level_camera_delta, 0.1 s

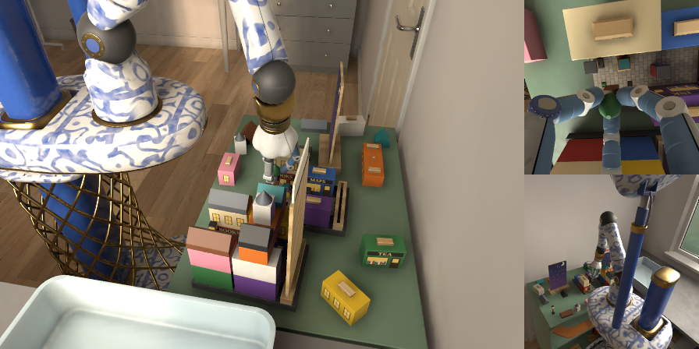R 24 527 637, 3 97 24, 64 17 -75, 18, tips 0 -18 147, 13 7 147, -16 9 147. Base. Camera 649, -1 65 76, 100 1 0

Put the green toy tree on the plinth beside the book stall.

R485528504500488501485t500503499i492497497m508498497 B500500500
